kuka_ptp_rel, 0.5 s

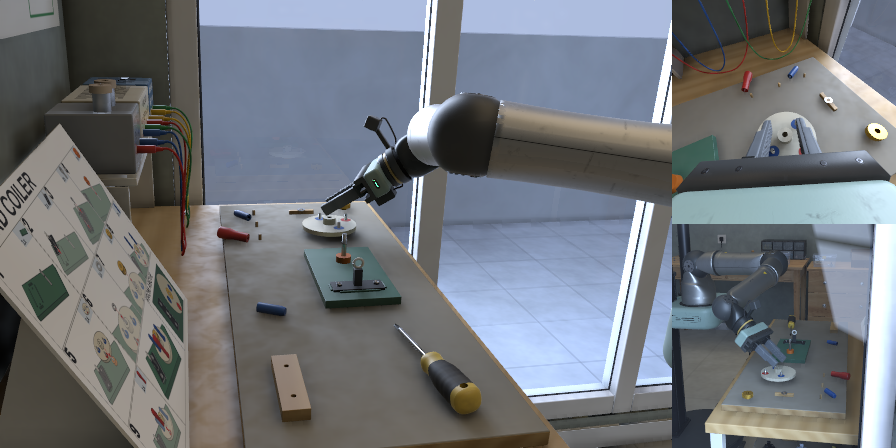R joints 18 84 -77 94 -39 -81 -100, 466 -564 73, 75 -32 -58, -39 -92 0, 34. Torso joints 463. Base. Camera 702 558 429, -20 -92 -32, -98 20 3

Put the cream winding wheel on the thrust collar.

PTP_REL {A1 0.36, A2 1.33, A3 1.49, A4 -0.51, A5 1.51, A6 0.72, A7 -1.20}
